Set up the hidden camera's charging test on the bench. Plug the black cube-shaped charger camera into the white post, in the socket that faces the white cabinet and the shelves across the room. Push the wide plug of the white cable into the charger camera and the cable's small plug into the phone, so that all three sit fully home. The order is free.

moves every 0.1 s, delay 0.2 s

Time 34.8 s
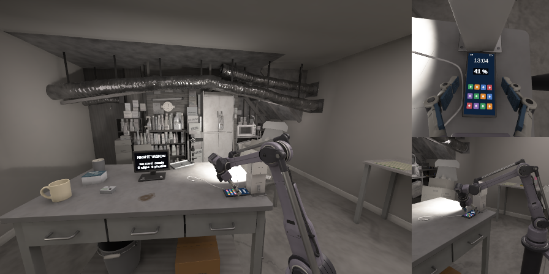C510 R541607436556582510518500402088

R471492518496466500500
R469495520495463501500
R469497520495463501500
R469497519495463501500
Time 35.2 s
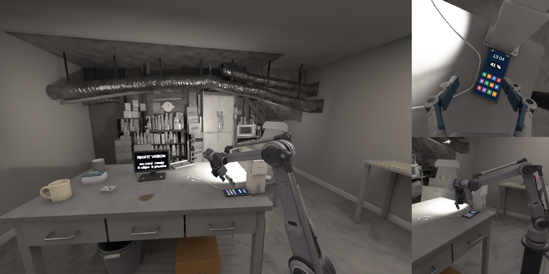C510 R530601442548583528556495417088

R469496519495463501500
R469496519496462501500
R469497519496462502500
R468497519495463502500
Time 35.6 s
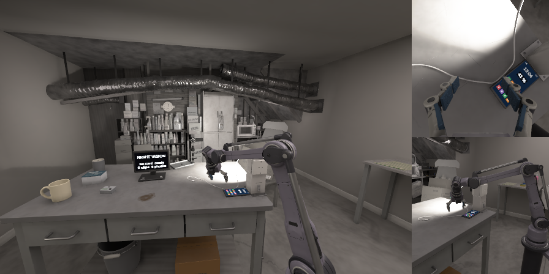C510 R516600450527586542591491459088

R468496519495463501500
R469496518495462501500
R469497518496462501500
R469497518496462501500
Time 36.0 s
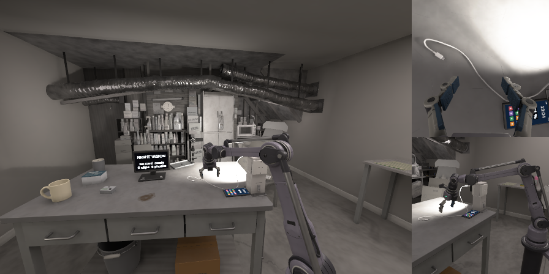C510 R503598458501590544599492515088

R469497518495463501500
R469497517495463501500
R470500517496465501500
R472506515497469501500
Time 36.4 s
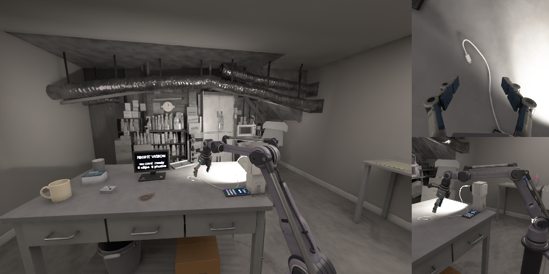C510 R489597466479593531576496565088

R479514511498481501500
R488520507499492501500
R493518504
R496512502
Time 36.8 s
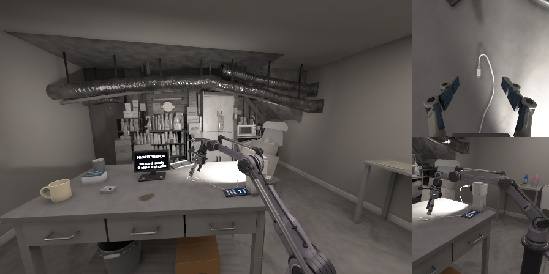C510 R478600472469593517547500588088

R498506501
hold
hold
hold
